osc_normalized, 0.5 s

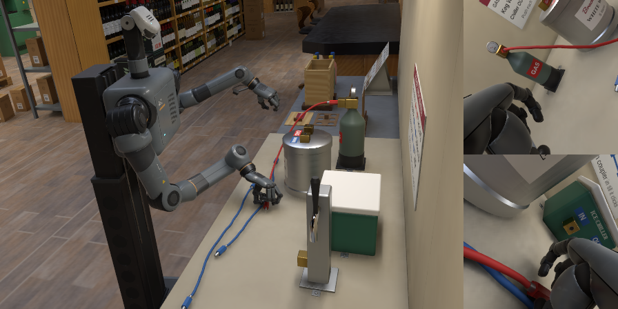R 453 2 9, 5 -35 -93, 93 -31 17, 15, tips 15 26 107, 26 70 109, 6 44 75, -13 40 67. L 443 550 193, 29 22 -93, -83 54 -13, 18, tips 17 -22 108, 26 -70 109, 6 -44 75, -13 -40 66. Base. Camera 612 -1353 872, -18 89 -42, 98 16 -9

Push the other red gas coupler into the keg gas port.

[-0.001, 0.003, 0.041, 0.000, 0.000, 0.000, 0.81, -0.025, 0.090, -0.025, 0.000, -0.059, 0.000, 0.000, 0.000, 0.000, 0.000, 0.000, 0.000, 0.000, 0.000, 0.000, 0.000, 0.000, 0.000, 0.62, 0.000, 0.000, 0.000, 0.000, 0.000, 0.000, 0.000, 0.000, 0.000, 0.000, 0.000, 0.000, 0.000, 0.000, 0.001]
